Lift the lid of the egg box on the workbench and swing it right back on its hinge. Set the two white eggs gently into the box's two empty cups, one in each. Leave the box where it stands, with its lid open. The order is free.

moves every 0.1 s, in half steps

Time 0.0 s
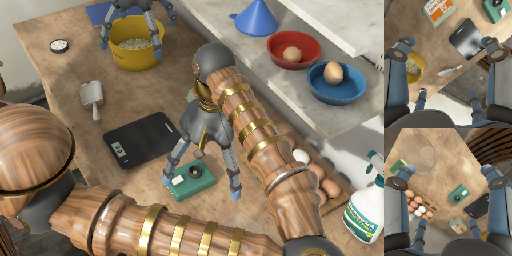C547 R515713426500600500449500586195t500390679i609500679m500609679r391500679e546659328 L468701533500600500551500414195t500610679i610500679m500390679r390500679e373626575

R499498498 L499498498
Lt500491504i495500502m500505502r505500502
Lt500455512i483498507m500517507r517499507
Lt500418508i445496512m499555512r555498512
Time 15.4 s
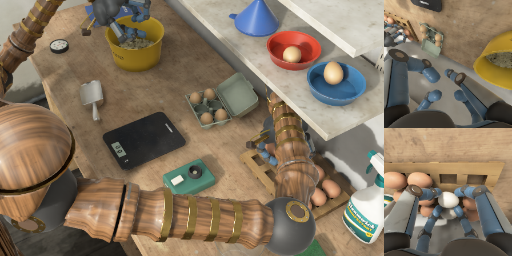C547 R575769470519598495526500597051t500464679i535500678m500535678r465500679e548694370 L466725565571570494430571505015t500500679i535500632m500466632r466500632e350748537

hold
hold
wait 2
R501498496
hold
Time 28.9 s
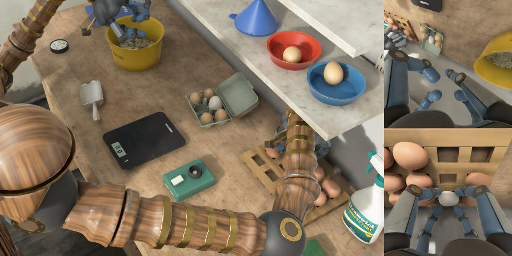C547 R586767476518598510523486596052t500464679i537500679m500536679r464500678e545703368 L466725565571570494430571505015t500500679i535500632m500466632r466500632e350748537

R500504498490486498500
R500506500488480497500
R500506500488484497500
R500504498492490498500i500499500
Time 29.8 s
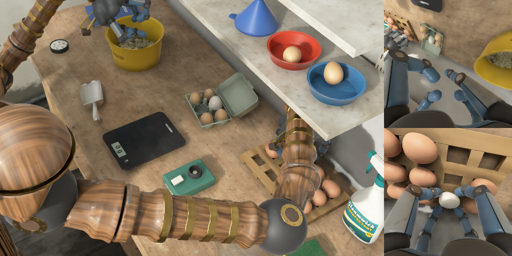C547 R587769476519598503508496600052t500464679i536499679m500536679r464500679e546700373 L466725565571570494430571505015t500500679i535500632m500466632r466500632e349748537

Rt500511500i489501500m500489500r510500500
Rt500502499i497500499m500497499r503500499
Rt500503497i496500497m500494496r504500497
Rt500506495i492500494m500489493r507500495
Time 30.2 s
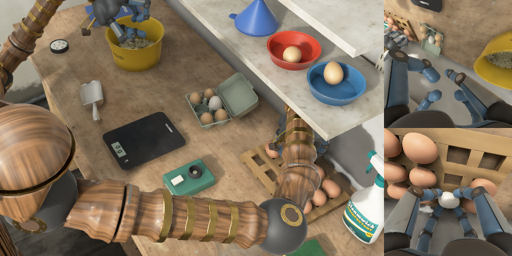C547 R587769476519598503508496600045t500468678i531500678m500533678r470500677e546700373 L466725565571570494430571505015t500500679i535500632m500466632r466500632e349748537

Ri493500496m500490495
Rr505500498
hold
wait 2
R499496496502500499500
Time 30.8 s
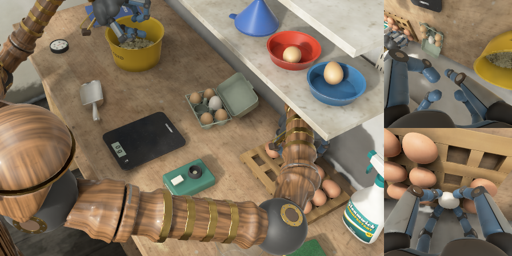C547 R587769476519598503508495600045t500468678i530500677m500532678r470500677e546700373 L466725565571570494430571505015t500500679i535500632m500466632r466500632e349748537

R497492495505500495500
R495488495509500488500
R493484494512500482500
R494478492516500477500
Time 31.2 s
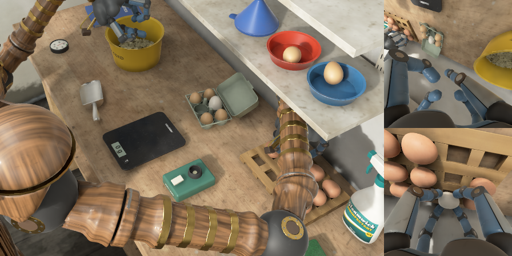C547 R586766476529595510508487599045t500468678i530500677m500532678r470500677e546702367 L466725565571570494430571505015t500500679i535500632m500466632r466500632e349748537

R492472492518498474500
R490466491521498472500e493512443
R490462491523498471500e490512444
R484460496523500472500i495501498m502491496
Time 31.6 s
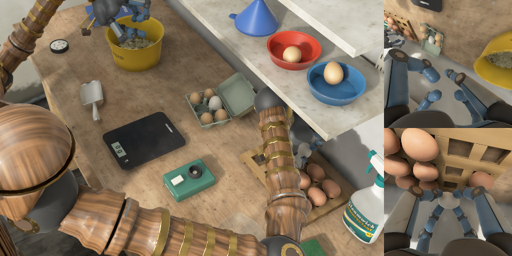C547 R585758475548584525502471596045t500468678i530500677m500532678r470500677e544704355 L466725565571570494430571505015t500500679i535500632m500466632r466500632e349748537

R474460504521504478500
R461464520520512486500
R447466533518520494500
R436470547518526502500e496526563
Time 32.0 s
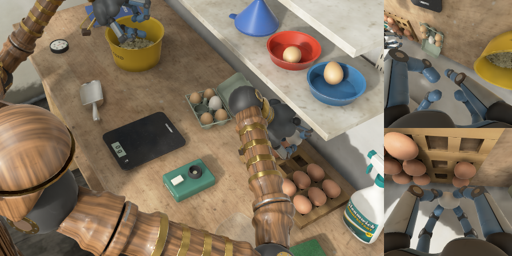C547 R576750481558576531509457590045t500468678i531500677m500532678r471500677e542710354 L466725565571570494430571505015t500500679i535500632m500466632r466500632e350748537

R430474555517530506500e496524581
R425476557517532508500e491524592
R423474556517532508500e486522595
R423474556517532508500e481520598
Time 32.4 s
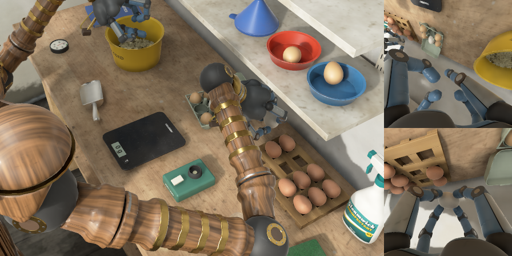C547 R560745493560576527533447578045t500468678i531500677m500532678r471500677e540715373 L466725566571570494430571505015t500500679i535500632m500466632r466500632e350748537

R425476557517532508500e477518599
R425476557517532508500r504499498e475514599
R425476557517530508500e471510598
R430478554519530508500e466510593
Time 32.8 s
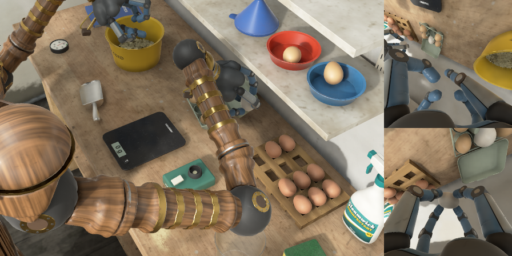C547 R544740506560577522553441561045t500468678i531500677m500532678r471500677e534719394 L466725566571570494430571505015t500500679i535500632m500466632r466500632e350748537

R438484547519532508500e462510584
R446494539517532508500e463512571
R458502529517532508500
R466510523519530508500
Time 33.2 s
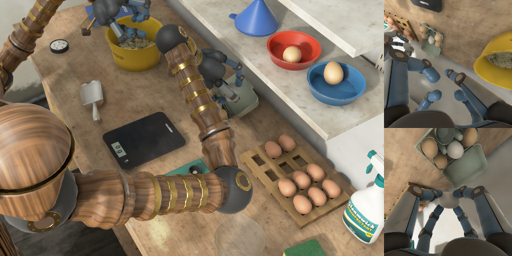C547 R533740514559579517570439537045t500468678i531500677m500532678r471500677e526721410 L466725566571570494430571505015t500500679i535500632m500466632r466500632e350748537

R471516520519530508500e471514534
R473518518517532508500e485498531
R475518519517532508500e491488529
R475518519519530508500e492490525
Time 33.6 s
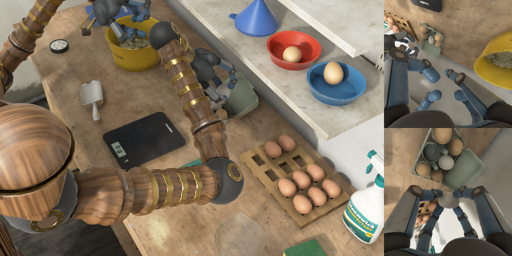C547 R527744519558580513580441511045t500468678i531500677m500532678r471500677e521722417 L466725565571570494430571505015t500500679i535500632m500466632r466500632e350748537

R474516516519530508500e488494524
R474518516518530510500e484498525
R473518518518530510500e482500526
R473518518519530508500e478506526
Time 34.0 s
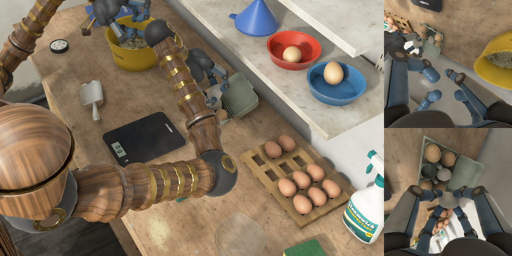C547 R521749523555583511583447484045t500468678i531500677m500532678r471500677e518722422 L466725565571570494430571505015t500500679i535500632m500466632r466500632e350748537

R474516516519530508500e474510525
R476516517516530510500t500507497m501490496r503499499e472512522
R478516515515528508500e473512520
R481512510513522505500
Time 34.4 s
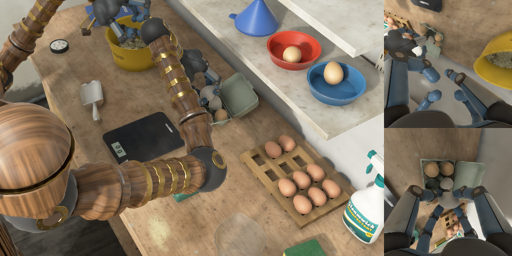C547 R516753528552585509580455460045t500468678i531500677m500532678r470499677e512724427 L466725565571570494430571505015t500500679i535500632m500466632r466500632e350748537

R486508505509514504500
R493502503505506503500
hold
hold
hold
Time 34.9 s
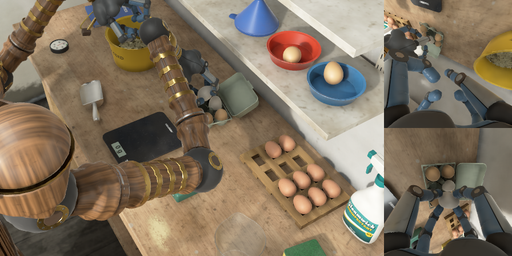C547 R515754528551586509579458455045t500468678i531500677m500532678r470499677e510726428 L466725565571570494430571505015t500500679i535500632m500466632r466500632e350748537

R499504498
R497512497501502502500
R497520497501502506500
R496526499498500508500
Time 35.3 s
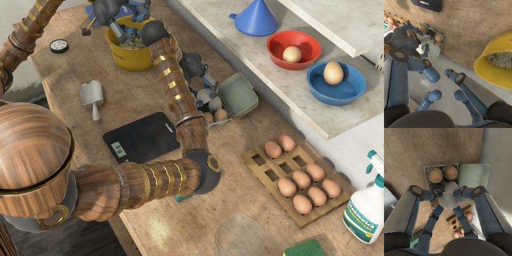C547 R515757529548587509580461454045t500468678i531500677m500532678r470499677e509728427 L466725565571570494430571505015t500500679i535500632m500466632r466500632e350748537

R499528498499500506500
R499526498499500504500
R499520498
R499514498e500502498
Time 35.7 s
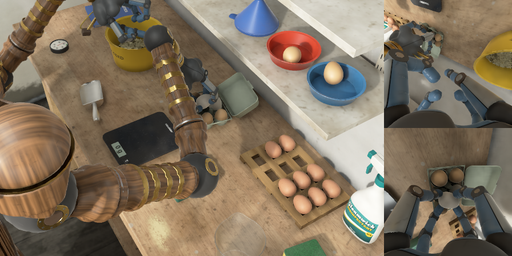C547 R514763529546589508581462455045t500468678i531500677m500532678r470499677e508730426 L466725565571570494430571505015t500500679i535500632m500466632r466500632e350748537

R499510498e502498499
R501504496
hold
R499498498
hold
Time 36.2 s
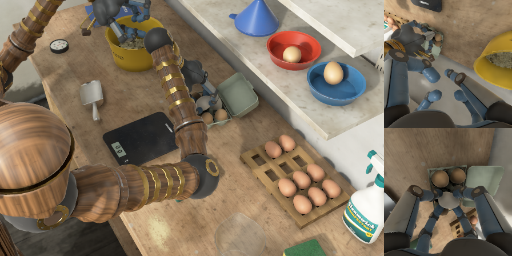C547 R514764529546588508581462455045t500468678i531500677m500532678r470499677e508730426 L466725565571570494430571505015t500500679i535500632m500466632r466500632e350748537

hold
Rt500505497i497501499m501492496r502499499
Rt500502499i499500500m500497499r501500500
Rt500499500i501500500m500501500r499500500
Rt500499500i501500500m500501500r499500500
Rt500499500m500501500r499500500
R499494498i501500500r498500500
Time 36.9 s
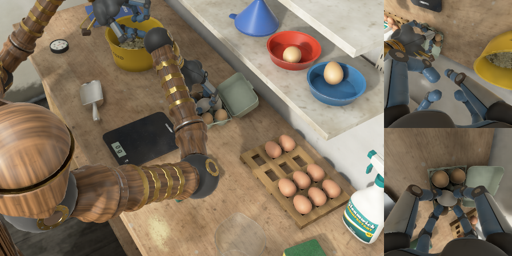C547 R514764529546588508581462455048t500466678i532500677m500533678r469499677e508730426 L466725565571570494430571505015t500500679i535500632m500466632r466500632e350748537

R499490498
R499480496t500499501i502500501r497500501
R499470496t500498501i503500501m500502501r497500501
R496460491e510482509
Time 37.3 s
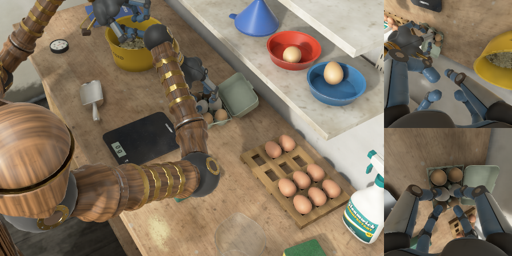C547 R514760529546588508581462455049t500465679i534500678m500534678r466499678e508729427 L466725565571570494430571505015t500500679i535500632m500466632r466500632e350748537

R488450483r498501501e530462505
R477446468i501500501e564424497
R468450452m500501500e581402488
R458456433500500502500i501500500r499500500e576400481
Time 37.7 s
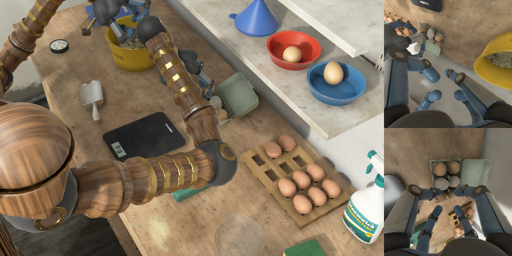C547 R510750523547588509580462455052t500464679i536500679m500536679r465500679e520715425 L466725565571570494430571505015t500500679i535500632m500466632r466500632e350748537

R450462425e564406480
R451468427e549418485
R458472435e533434491
R468478452e523442497
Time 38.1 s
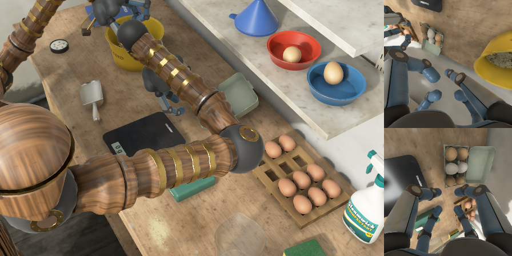C547 R499743508547588510581462455052t500464679i536500679m500536679r464500679e532698421 L466725565571570494430571505015t500500679i535500632m500466632r466500632e350748537

R481486469e516452500
R491494484e508470502
Re501490502
hold
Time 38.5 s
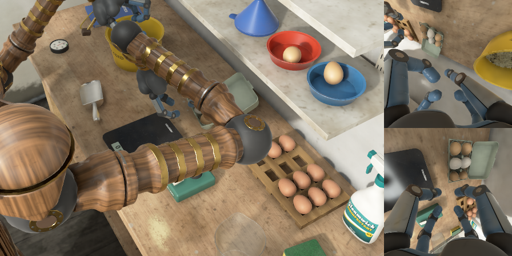C547 R497741504546588509581462455052t500464679i536500679m500536679r464500679e534691421 L466725565571570494430571505015t500500679i535500632m500466632r466500632e350748537

R499498498
hold
hold
hold
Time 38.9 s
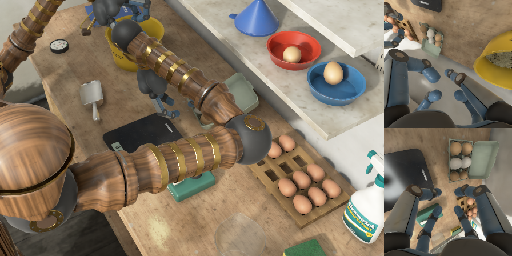C547 R497741504546589509581463455052t500464679i536500679m500536679r464500679e534691421 L466725565571570494430571505015t500500679i535500632m500466632r466500632e350748537

hold
hold
hold
hold
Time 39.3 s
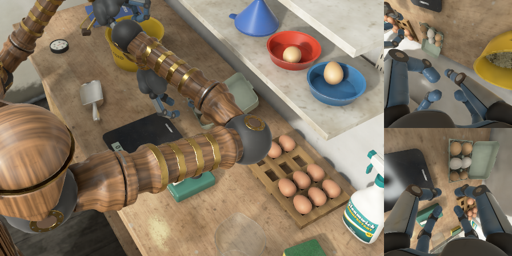C547 R497741504546589508581463455052t500464679i536500679m500536679r464500679e534691421 L466725565571570494430571505015t500500679i535500632m500466632r466500632e350748537

done
